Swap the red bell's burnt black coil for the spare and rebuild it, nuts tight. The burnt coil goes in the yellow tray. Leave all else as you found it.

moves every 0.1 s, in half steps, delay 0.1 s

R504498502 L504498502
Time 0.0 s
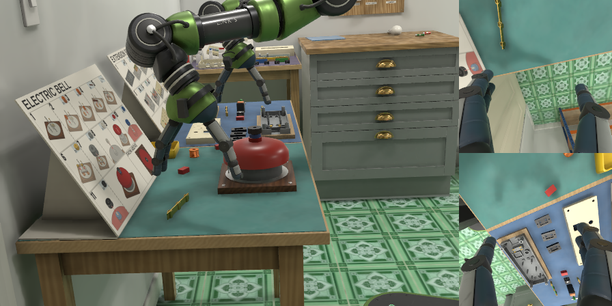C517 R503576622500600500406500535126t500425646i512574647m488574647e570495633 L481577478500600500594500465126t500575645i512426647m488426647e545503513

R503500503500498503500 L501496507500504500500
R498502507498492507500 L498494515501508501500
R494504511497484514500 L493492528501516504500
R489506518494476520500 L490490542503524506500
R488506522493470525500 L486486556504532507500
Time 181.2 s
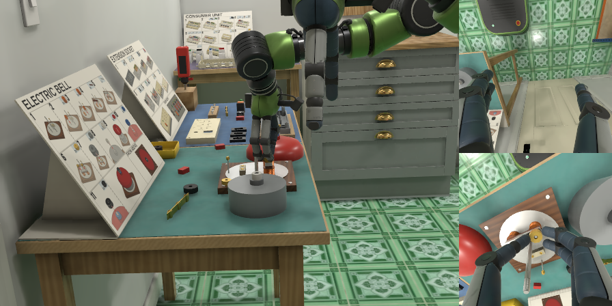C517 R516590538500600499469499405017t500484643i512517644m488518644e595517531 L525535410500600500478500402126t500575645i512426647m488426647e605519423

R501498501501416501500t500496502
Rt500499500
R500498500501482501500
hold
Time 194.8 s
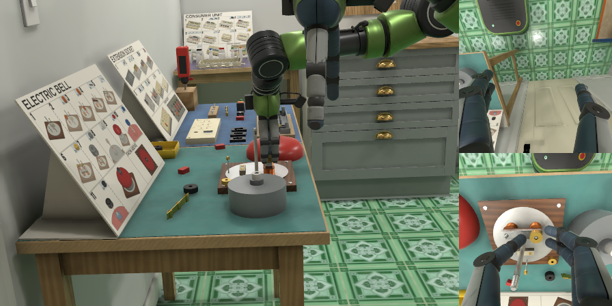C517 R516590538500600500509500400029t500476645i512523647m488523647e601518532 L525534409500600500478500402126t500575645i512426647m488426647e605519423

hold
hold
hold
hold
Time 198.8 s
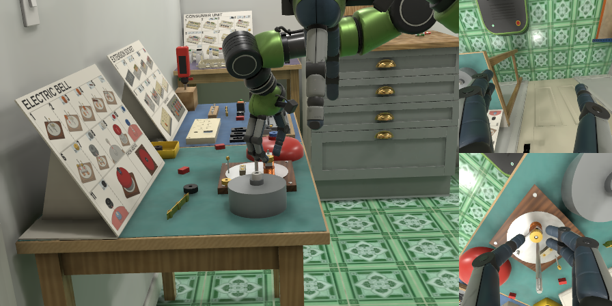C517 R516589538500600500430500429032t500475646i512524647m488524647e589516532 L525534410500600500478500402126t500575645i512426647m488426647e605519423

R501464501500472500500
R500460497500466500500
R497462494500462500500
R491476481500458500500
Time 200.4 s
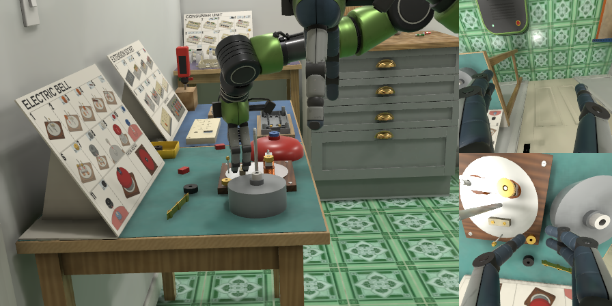C517 R498591528501600500520500402032t500475646i512524647m488524647e584514527 L525534409500600500478500402126t500575645i512426647m488426647e605519423

R467512511500470503500
R483506508
hold
hold
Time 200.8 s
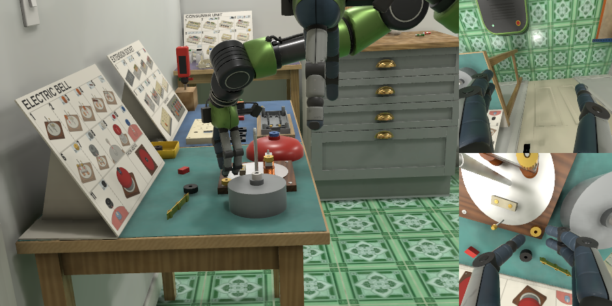C517 R493593529500600500536500407032t500475646i512524647m488524647e581513527 L525534409500600500478500402126t500575645i512426647m488426647e605519423

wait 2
R500498500500504500500
R500500500500510500500
R500512500500514500500
R500524500500514500500
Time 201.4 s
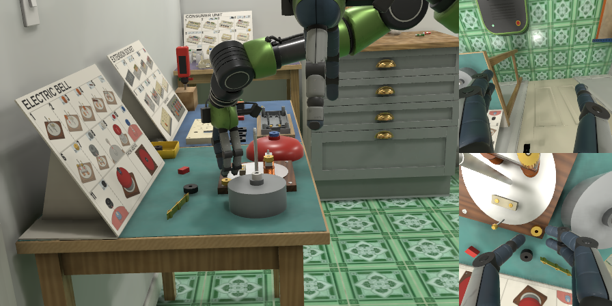C517 R492593530500600500535500406032t500475646i512524647m488524647e580513527 L525534409500600500478500402126t500575645i512426647m488426647e605519423

R501534501500510500500
R503534500
R503526500
hold
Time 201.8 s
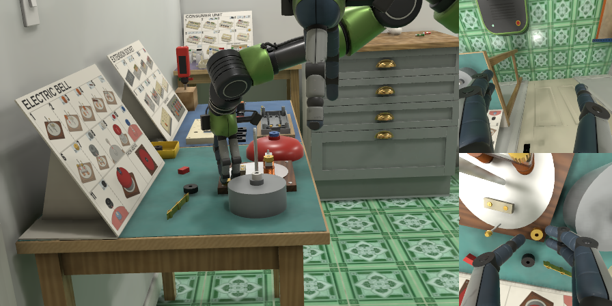C517 R492597530500600500529500404032t500475646i512524647m488524647e577512527 L525534409500600500478500402126t500575645i512426647m488426647e605519423

hold
hold
hold
Rt500509500i500492500m500491500
Rt500513500i500488500m500488500
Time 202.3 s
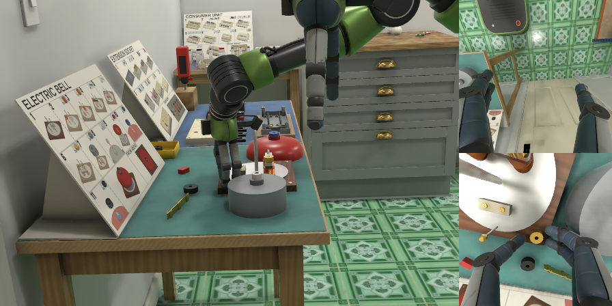C517 R492600530500600500528500404032t500475646i512524647m488524647e576511527 L525534409500600500478500402126t500575645i512426647m488426647e605519423

Rt500509500i500491500m500491500
Rt500505498i500496499m500496499
Rt500508497i500494498m500494498
Rt500512494i500491496m500491496
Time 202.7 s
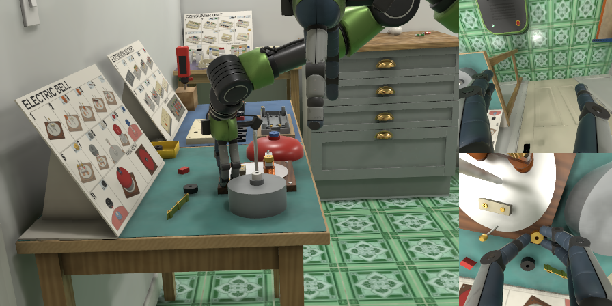C517 R492600530500600500528500404014t500484646i512515647m488515647e576511527 L525534409500600500478500402126t500575645i512426647m488426647e605519423

hold
Rt500510496i500491497m500490497
R501490501i500491497
R501474501
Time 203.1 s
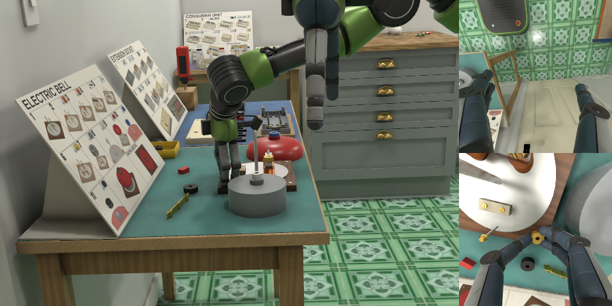C517 R492600530500600500528500404011t500487644i512514646m488514646e576511527 L525534409500600500478500402126t500575645i512426647m488426647e605519423

R501448501
R503420500
R504394502500498500500
R510376505500494500500
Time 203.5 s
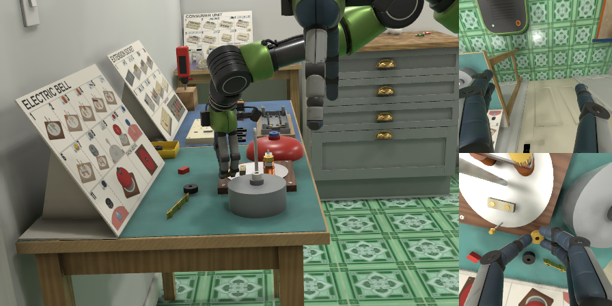C517 R492595530500600500528500404011t500486644i512514646m488514647e579513527 L525535409500600500478500402126t500575645i512426647m488426647e605519423

R518384513500484500500
R532412525500472497500
R541444536500460497500
R548468543501454499500
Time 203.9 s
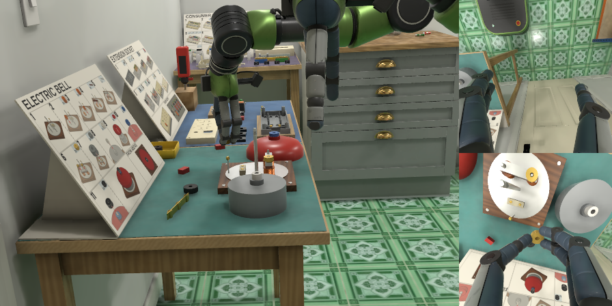C517 R494575531499600500535500406011t500486644i512514646m488514647e586515529 L525535409500600500478500402126t500575645i512426647m488426647e605519423

R549480544500452500500
R549486544500452500500
R549486544500452500500
R549486544501452501500
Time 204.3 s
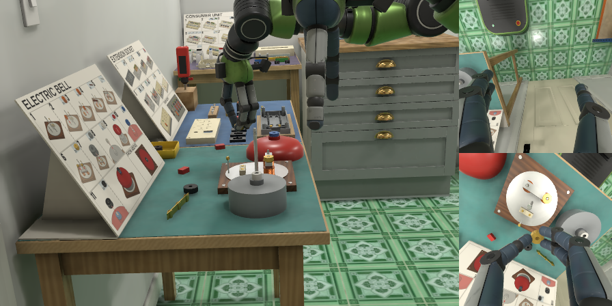C517 R501571537500600500555500417011t500486644i512514646m488514647e598518532 L525534410500600500478500402126t500575645i512426647m488426647e605519423

R549488542501452501500
R549488542500452500500
R549498542500452500500
R546516542500454500500
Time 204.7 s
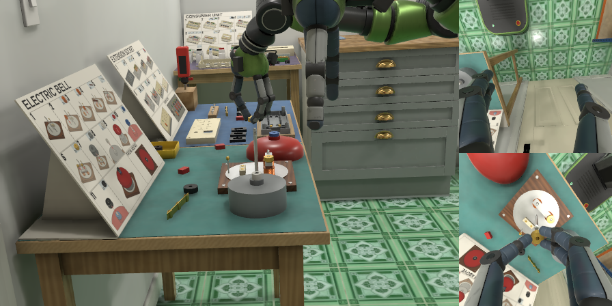C517 R508570544500600500575500434011t500486644i512514646m488514647e609519533 L525534410500600500478500402126t500575645i512426647m488426647e605519423

R540546534500462500500
R527578524500474500500
R516590512
R508582503t500509497m500490496
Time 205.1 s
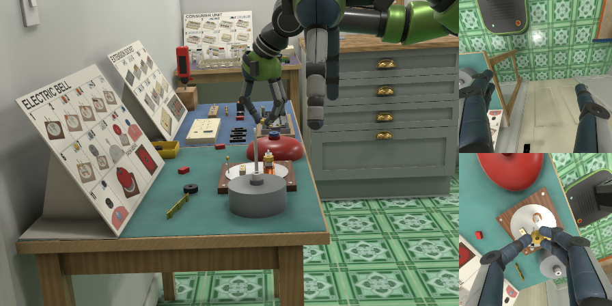C517 R515575551501600500590500456011t500486644i512514646m488514647e617519533 L525534410500600500478500402126t500575645i512426647m488426647e605519423

R503556500
hold
hold
R503502500
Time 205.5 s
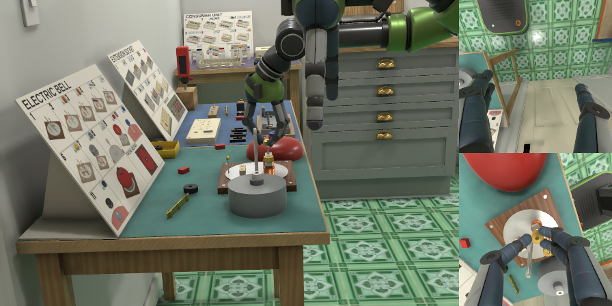C517 R516586551501600500591499458011t500486645i512514646m488513646e617519533 L525534410500600500478500402126t500575645i512426647m488426647e605519423

hold
hold
R503502500499496501500
R503504500500492503500
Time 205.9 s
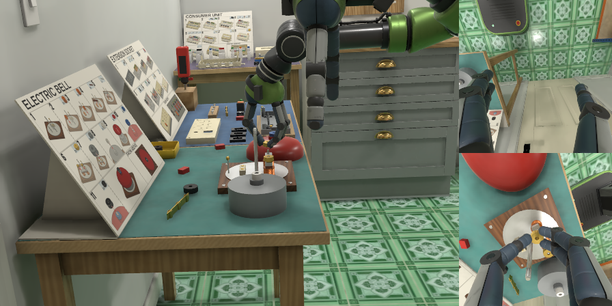C517 R516586551500600500591500458011t500486645i512514646m488513646e617519533 L525534410500600500478500402126t500575645i512426647m488426647e605519423

R503508500500490503500
R503512500501492501500
R503516500500494500500
R501516499
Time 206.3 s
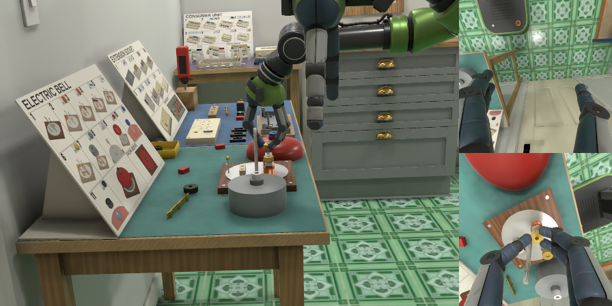C517 R516588551500600500593500462011t500486645i512514646m488513646e618519533 L525534410500600500478500402126t500575645i512426647m488426647e605519423

hold
hold
hold
R503500500
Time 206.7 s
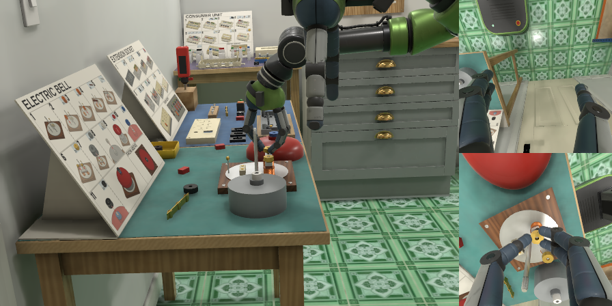C517 R516590551500600500593500463011t500486645i512513646m488513646e617519533 L525534410500600500478500402126t500575645i512426647m488426647e605519423

hold
hold
R503500500500536500500
R503500500500574500500
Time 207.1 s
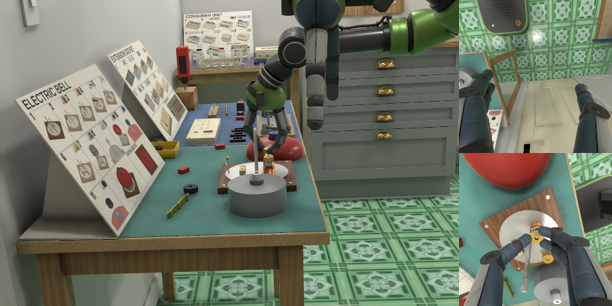C517 R516590551500600500593500463011t500485645i512513646m488513646e617519533 L525534410500600500478500402126t500575645i512426647m488426647e605519423

R503500500500606500500
R503500500500622500500
R503500500500628500500
R503500500501628501500
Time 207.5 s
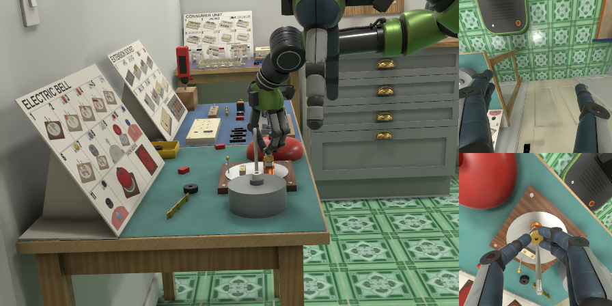C517 R517590551500600499560499420010t500485645i512513646m488513646e613519533 L525534410500600500478500402126t500575645i512426647m488426647e605519423

R503500500503598500500
R503500500503558500500
R503500500501524499500
hold
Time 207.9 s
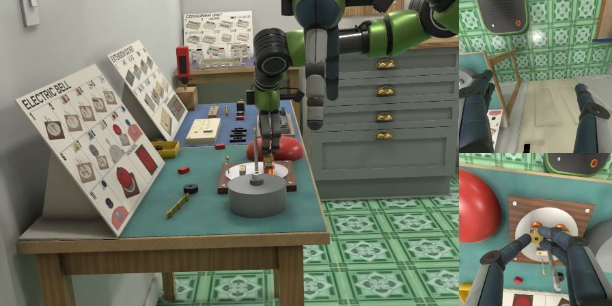C517 R517590551499600500513500401010t500485645i512513646m488513646e605519533 L525535410500600500478500402126t500575645i512426647m488426647e605519423

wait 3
Rt500509497i500495498m500493497
Rt500504499i500498499m500497499
Rt500499500i500501500m500501500
Rt500498500i500502500m500502500
Rt500497500i500503500m500503500
Rt500496500i500504500m500504500
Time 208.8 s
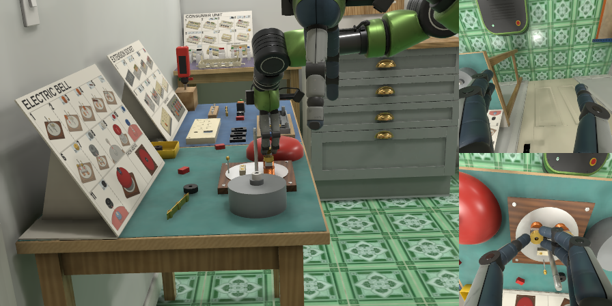C517 R517590551500600500511500401014t500484646i512514646m488514646e604519533 L525534410500600500478500402126t500575645i512426647m488426647e605519423

Rt500493500i500508500m500508500
hold
Rt500496500m500505500
Rt500499500
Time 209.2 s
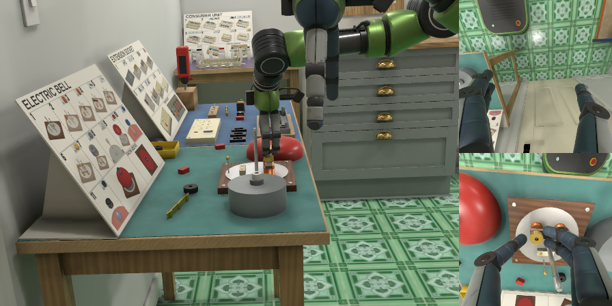C517 R517590551500600500511500401028t500477646i512521646m488522646e604519533 L525534410500600500478500402126t500575645i512426647m488426647e605519423

R500498500500498500500
R500500500500474500500
R500500500500442500500
R503500500500414500500
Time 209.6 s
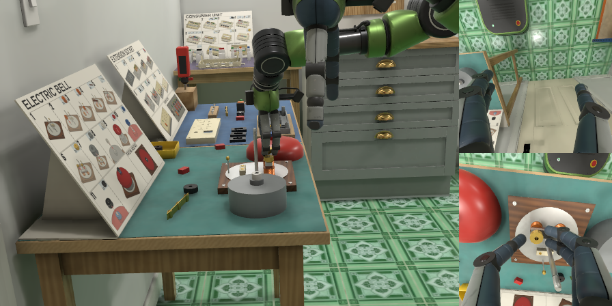C517 R517590551500600500514500401029t500476646i512523646m488523646e604519533 L525534410500600500478500402126t500575645i512426647m488426647e605519423

R503498500500402500500
R503496500501422501500
R501496501500452503500
hold
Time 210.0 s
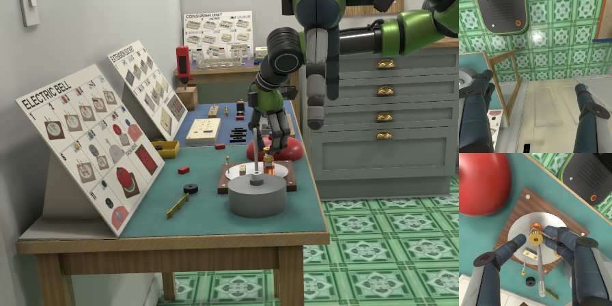C517 R517590551500600500561500421029t500476646i512523646m488523646e612519533 L525534410500600500478500402126t500575645i512426647m488426647e605519423

hold
hold
hold
Rt500493500i500507500m500507500
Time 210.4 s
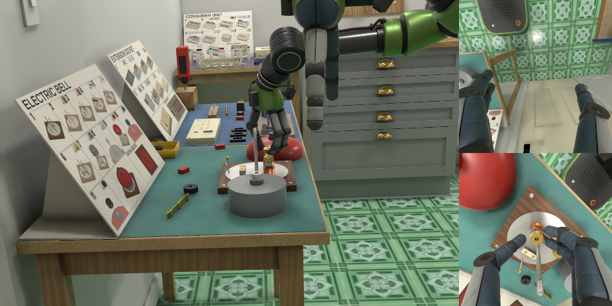C517 R517590551500600500565500424029t500476646i512523646m488523646e613519533 L525535410500600500478500402126t500575645i512426647m488426647e605519423

Rt500485500i500515500m500515500
Rt500477500i500523501m500523501
Rt500478500i500523500m500522500
Ri500516500m500516500
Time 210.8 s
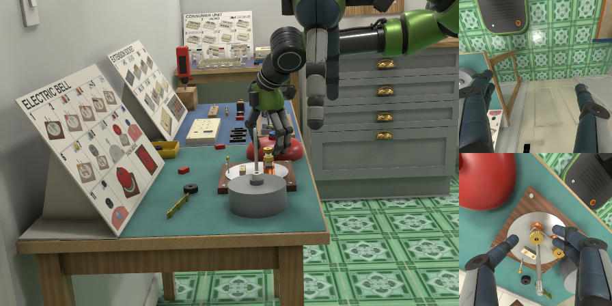C517 R517590551500600500565500424062t500460646i512539647m488539647e613519533 L525534410500600500478500402126t500575645i512426647m488426647e605519423

hold
hold
hold
R507498499
R521496497497500497500
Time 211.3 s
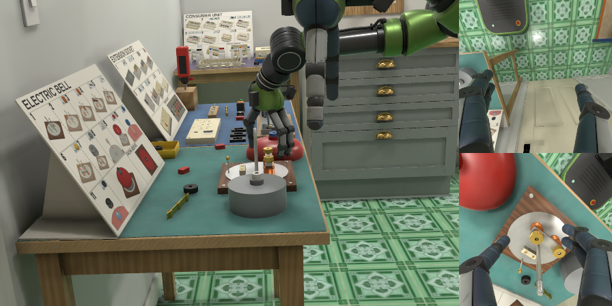C517 R517590551500600500565500424084t500449646i512550647m488550647e613519533 L525534410500600500478500402126t500575645i512426647m488426647e605519423

R540494490496500496500
R559490478492500494500
R566490469490500493500
R560492461490500493500
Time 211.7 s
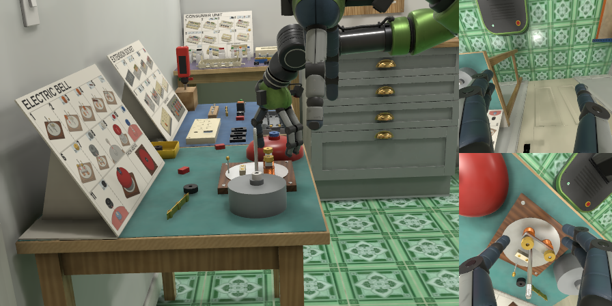C517 R523589549502600497565497424084t500449646i512550647m488550647e617519533 L525534410500600500478500402126t500575645i512426647m488426647e605519423

R544496459493500493500
R523498457
R503498456
R479498457
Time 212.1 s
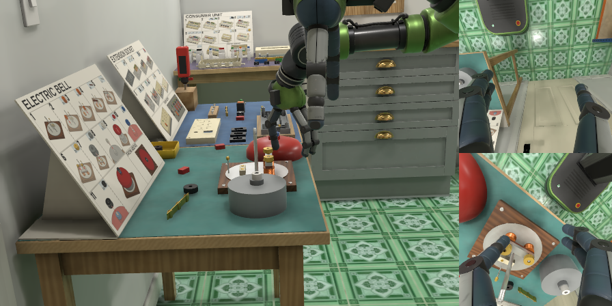C517 R530589543505600494565492424084t500449646i512550647m488550647e623519533 L525534410500600500478500402126t500575645i512426647m488426647e605519423

R460498466
R444498481t500498500
R448498502t500495499
R464498525t500492499
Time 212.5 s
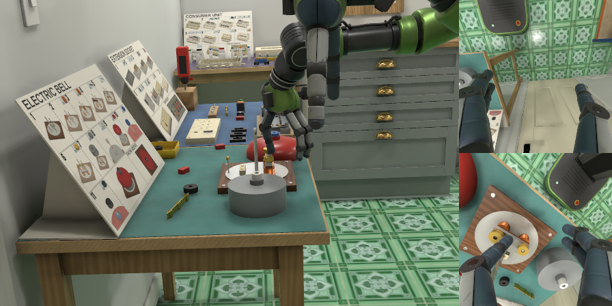C517 R526589538506600494564491424079t500454646i512550647m488550647e619519534 L525534410500600500478500402126t500575645i512426647m488426647e605519423

R488498541t500491499
R519500545t500493499
R544500536
R554500518t500499500
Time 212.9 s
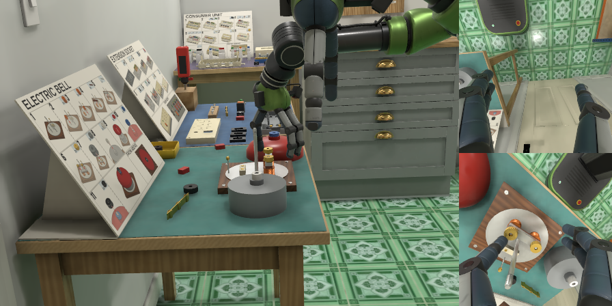C517 R522589543506600493565491424089t500444645i512550647m488550647e615519533 L525535410500600500478500402126t500575645i512426647m488426647e605519423

R552500498
R535500476t500504501
R510498464t500504501
R480498458t500505501
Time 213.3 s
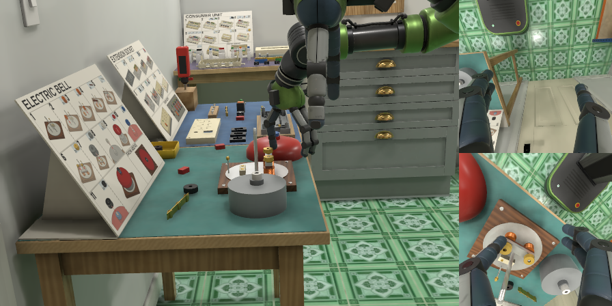C517 R530589543505600493565491424089t500445645i512550647m488550647e623519533 L525534410500600500478500402126t500575645i512426647m488426647e605519423

R459498464
R440498476t500504500
R441498498
R461500522t500494500
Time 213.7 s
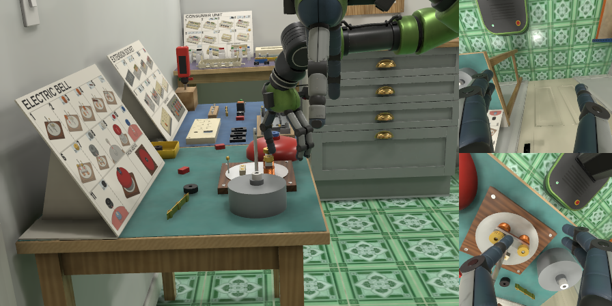C517 R525589538506600494564491424078t500456646i512550647m488550647e619519534 L526534410500600500478500402126t500575645i512426647m488426647e605519423

R486498540t500492500
R521500543
R545498537t500497500
R557500518
